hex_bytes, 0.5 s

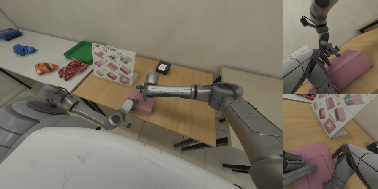R 7 644 413, -5 95 -32, -27 30 92, 53, tips 11 4 134, 17 99 136, 7 47 80, -11 44 72. L -49 660 340, 29 85 43, -37 52 -77, 43, tips 12 -11 131, 16 -93 134, 7 -47 80, -11 -43 71. Base. Head 21 56. Camera 706, 0 83 55, 100 0 0

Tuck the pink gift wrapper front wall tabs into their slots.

800800800800800800A358008008007FC7E97F48008008008008008007FA7EC81E7F180F7F39527FC81280E800800800800800800800800800800800800800800
